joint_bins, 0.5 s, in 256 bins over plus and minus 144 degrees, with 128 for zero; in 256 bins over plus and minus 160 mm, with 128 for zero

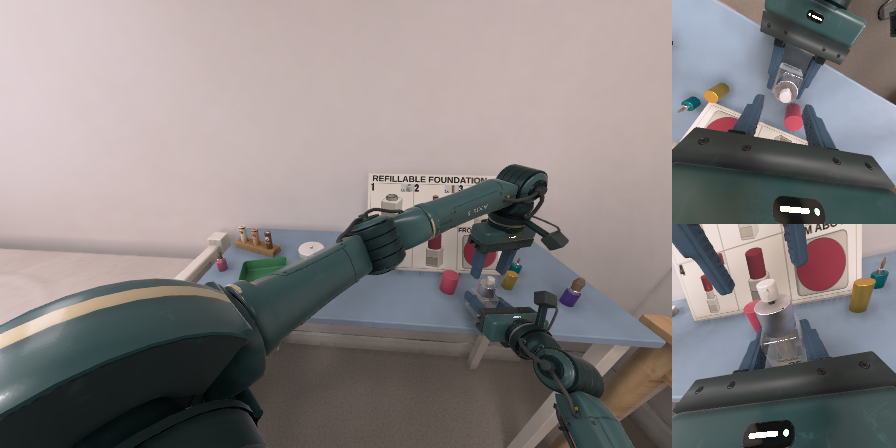R joints 36 -1 -34 73 -135 29 -25, 634 96 798, 68 71 -21, 72 -69 0, 44. L joints 85 5 -58 41 -119 102 -96, 632 99 880, 7 -2 -100, -79 60 -7, 54. Torso joints 256. Base. Head 44 27. Camera 94 64 1212, 63 62 -46, 70 -71 0

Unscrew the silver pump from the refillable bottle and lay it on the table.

128 128 128 128 128 128 128 48 127 126 123 123 131 125 90 125 128 128 128 128 128 128
